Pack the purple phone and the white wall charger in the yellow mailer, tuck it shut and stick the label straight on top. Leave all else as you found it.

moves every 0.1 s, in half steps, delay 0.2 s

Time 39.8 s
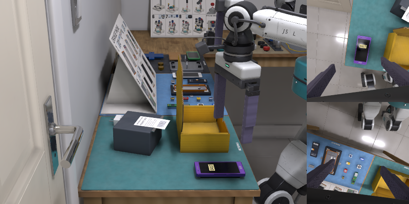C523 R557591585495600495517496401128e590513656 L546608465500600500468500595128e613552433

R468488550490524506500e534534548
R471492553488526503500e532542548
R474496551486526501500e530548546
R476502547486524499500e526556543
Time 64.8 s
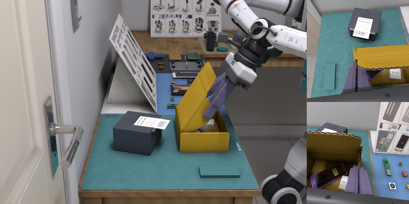C523 R534620540418558501505505600002e559547600 L535617498443582498491496599002e614562436

R504510500501500514500 L506512500501500514500
hold
R500500500500500500500 L502502500500500500500
hold
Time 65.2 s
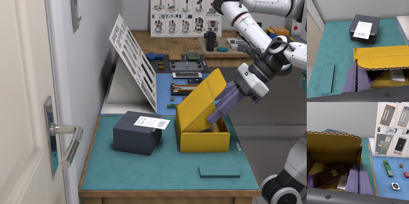C523 R535622540412547501504506600002e560552593 L537619498433574499491494599002e617566433

hold
L500502500500500500540
L500502500500500500540
L500502500500500500540
L500502500500500500540
L500500500500500500540
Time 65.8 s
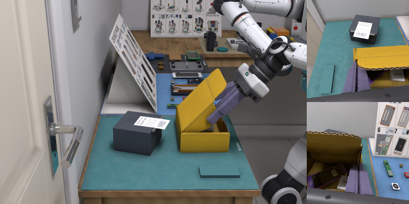C523 R535622540412547501504506600002e560551593 L537619498433574498491494599015e617566433

L500498500500500500524
hold
hold
hold
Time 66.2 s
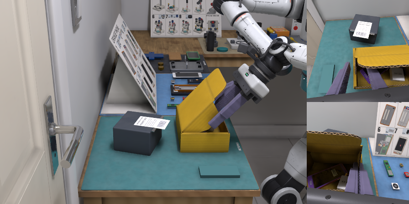C523 R535622540412547501504506600002e560551594 L537619498433574498491494599063e617566433

hold
L504494500
L514484501
L528470499
L538458500
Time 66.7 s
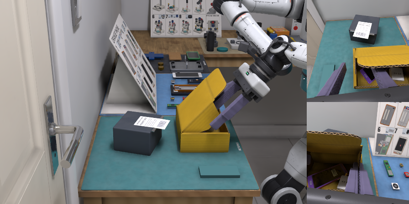C523 R535622540412547501504506600002e560551594 L538617498433574498491494599066e618565433

L538454500496510496500
L532462500486528491500
L524466501481540487500
L518466505479544485500
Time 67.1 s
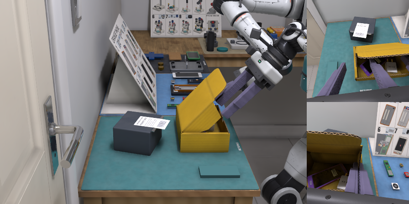C523 R535622540412547501504506600002e560551594 L546608498435576502501499600066e622560429

L510464508479546485500
L506462510479548487500
L499460512479548487500
L493460512479546485500e479466519
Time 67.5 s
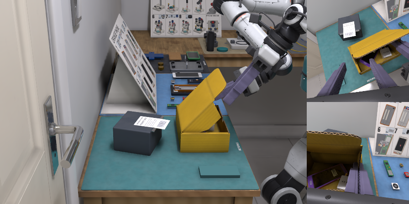C523 R535622540412547501504506600002e560551594 L549600500446583510536513592066e623553429

L487462511477546485500e471466527
L481464511477548487500e464468534
L473468513477548487500
L465472516479546487500
